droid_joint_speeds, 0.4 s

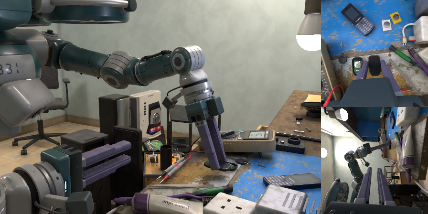R joints 56 32 -64 56 158 -63 172, 448 -31 107, 14 99 0, -5 1 -100, 14. L joints 72 11 -39 41 37 -85 13, 546 180 36, 34 -2 -94, -5 -100 0, 33. Torso joints 407. Camera 731 -412 290, -47 85 -22, 87 48 0

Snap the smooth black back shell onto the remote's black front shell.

[0.00, 0.00, 0.00, 0.00, 0.00, 0.00, 0.00, 0.83, 0.00, 0.06, 0.02, -0.02, 0.01, 0.01, -0.05, 0.69, 0.000]
